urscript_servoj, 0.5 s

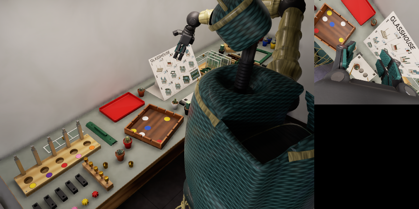R joints 124 47 51 102 -65 -54 -12, 795 -220 358, 19 28 -94, 81 -59 -1, 68. Torso joints 808. Base. Camera -468 555 1134, 70 -35 -62, -45 -89 0
servoj([2.1707, 0.8185, 0.8836, 1.7822, -1.1384, -0.9484, -0.2042])
rq_move(101)
set_torso([0.808])
set_base([0.000, 0.000, 0.0000])

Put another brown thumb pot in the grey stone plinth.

servoj([2.2118, 0.6610, 0.7986, 1.7451, -1.2049, -0.8534, 0.2758])
set_base([0.000, 0.000, 0.0005])
